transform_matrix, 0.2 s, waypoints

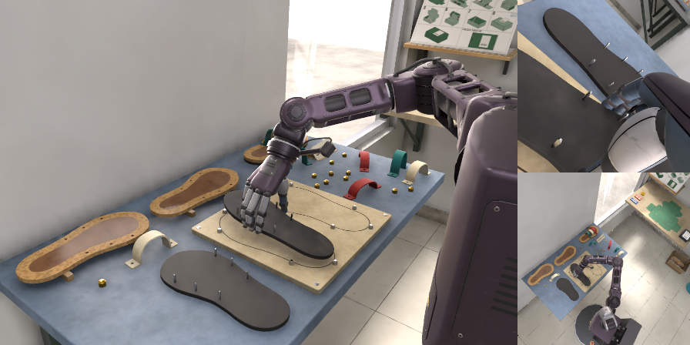R 434 -255 55, -1 0 -100, 18 98 0, 77, tips 14 -5 105, 18 84 106, 3 85 105, -11 86 103, -23 80 90. Base. Camera 120 418 513, 41 -80 -44, -89 -46 2
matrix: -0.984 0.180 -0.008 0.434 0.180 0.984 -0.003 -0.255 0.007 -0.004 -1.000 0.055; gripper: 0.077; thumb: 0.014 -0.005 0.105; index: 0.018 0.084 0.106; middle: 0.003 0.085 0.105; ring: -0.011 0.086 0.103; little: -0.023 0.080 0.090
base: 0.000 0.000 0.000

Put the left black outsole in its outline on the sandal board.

matrix: -0.984 0.169 -0.058 0.435 0.169 0.986 0.013 -0.257 0.060 0.003 -0.998 0.046; gripper: 0.062; thumb: 0.013 0.014 0.107; index: 0.018 0.075 0.107; middle: 0.003 0.077 0.105; ring: -0.011 0.084 0.103; little: -0.023 0.079 0.090
